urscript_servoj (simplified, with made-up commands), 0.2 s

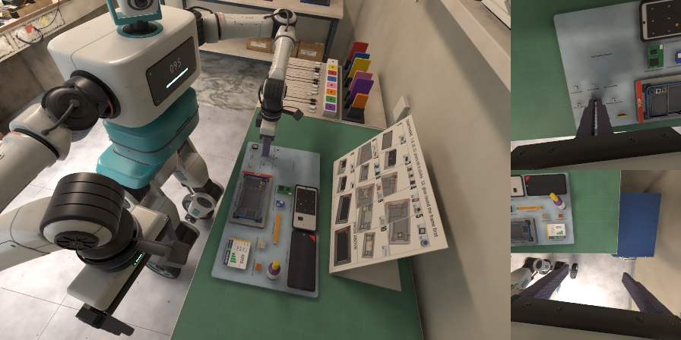R joints 46 84 -20 114 -83 115 -151, 338 -434 1014, 0 0 -100, 0 -100 0, 128. L joints 91 39 -104 118 -96 78 -89, 374 135 832, 0 0 -100, 19 -98 0, 6. Torso joints 333. Base. Camera 530 -505 1505, -18 62 -77, 93 35 6
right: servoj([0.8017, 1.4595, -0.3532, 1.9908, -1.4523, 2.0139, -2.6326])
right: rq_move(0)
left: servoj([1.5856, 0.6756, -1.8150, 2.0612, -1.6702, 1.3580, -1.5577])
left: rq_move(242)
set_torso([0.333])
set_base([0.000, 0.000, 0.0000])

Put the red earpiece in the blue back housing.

right: servoj([0.8011, 1.4602, -0.3533, 1.9906, -1.4521, 2.0130, -2.6332])
left: servoj([1.6019, 0.6669, -1.7987, 2.0640, -1.6468, 1.3750, -1.5507])
left: rq_move(241)
set_base([0.000, 0.000, -0.0001])
